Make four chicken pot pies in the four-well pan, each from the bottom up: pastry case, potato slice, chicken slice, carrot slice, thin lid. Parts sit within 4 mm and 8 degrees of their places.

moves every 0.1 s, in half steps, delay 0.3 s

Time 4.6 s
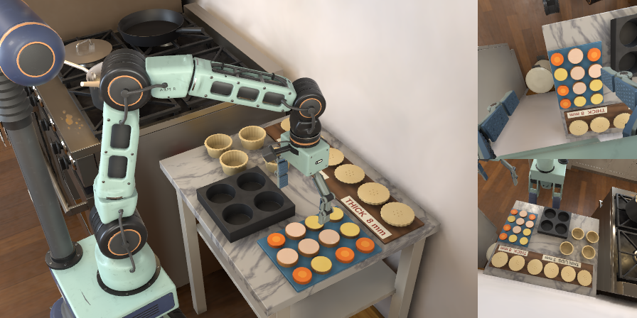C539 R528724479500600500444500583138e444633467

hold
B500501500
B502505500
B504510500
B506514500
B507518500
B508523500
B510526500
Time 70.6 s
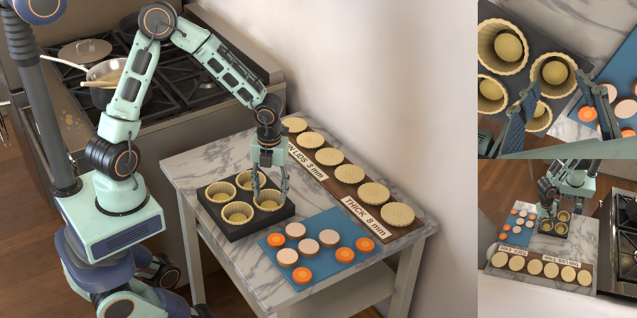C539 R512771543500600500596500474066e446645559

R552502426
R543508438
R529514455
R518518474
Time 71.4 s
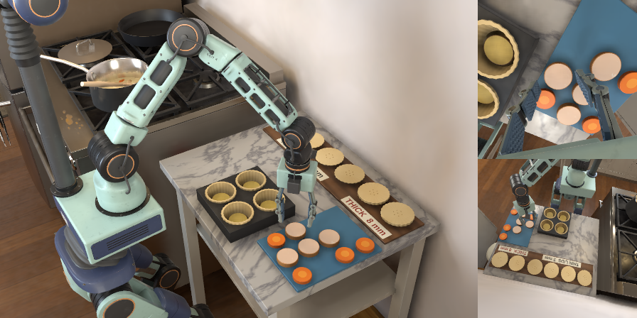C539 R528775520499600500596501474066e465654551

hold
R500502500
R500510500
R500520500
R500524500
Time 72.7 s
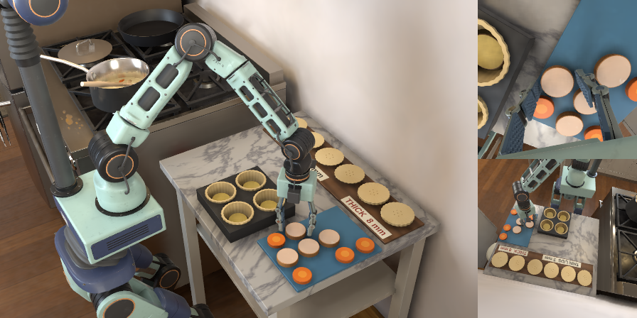C539 R528782520500600500596500474066e469657551

hold
hold
hold
R500486500500500500497
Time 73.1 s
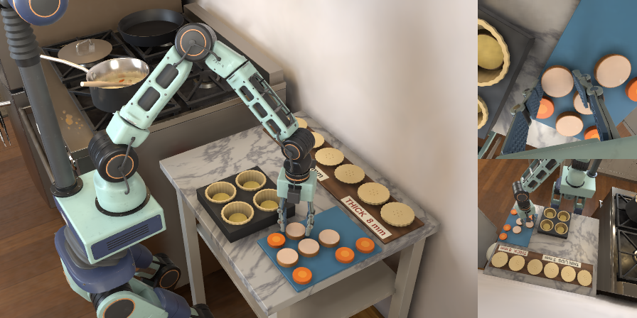C539 R528782520500600500596500474055e469657551

R498470501
R495452504
R488442508
R472454520
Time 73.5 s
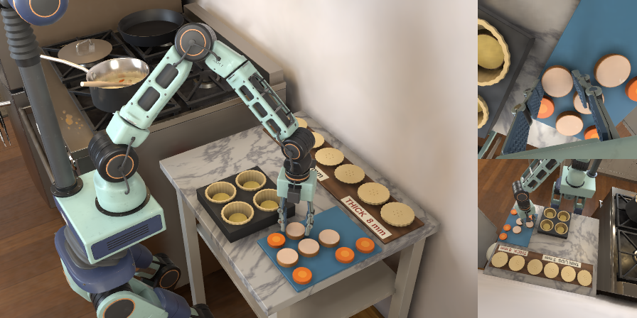C539 R528781520500600500596500474053e468656551

R453474532
R435488543
R421496553500500500500
R412500557
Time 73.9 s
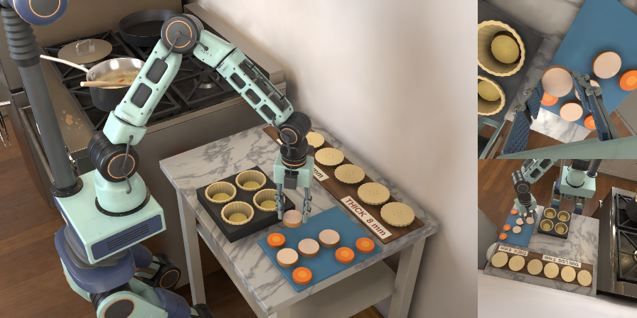C539 R525771522500600500596500474053e460650552

R410500560e423468500
R409500560
R409500560
R412498557
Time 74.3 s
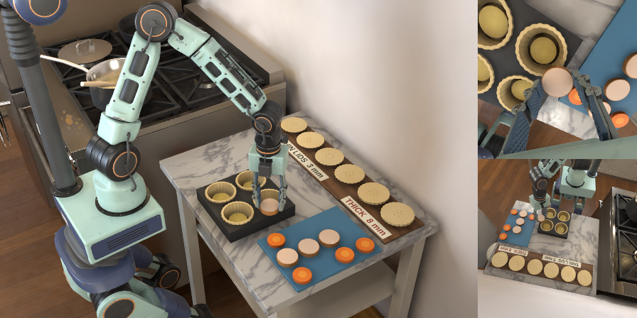C539 R508769533501600500596499474053e444642552

R416498556
R428500549
R444500538
R465500524
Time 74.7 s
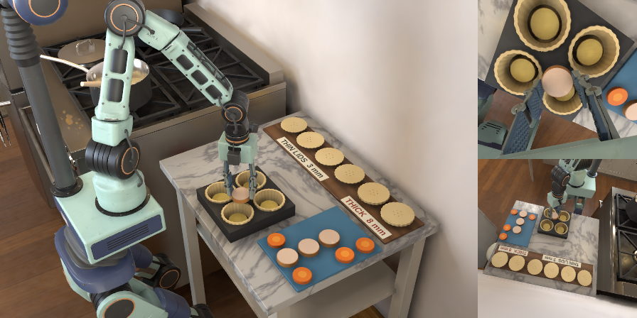C539 R486769547501600500596499474053e424634545

R482498511
R493498504
hold
R500500500
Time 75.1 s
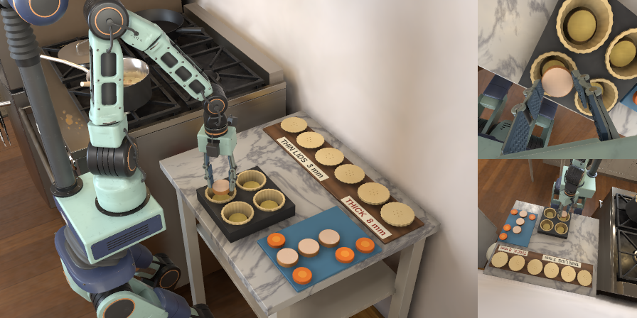C539 R476769554501600500597499474053e420633539

hold
hold
R503508503
R504518505
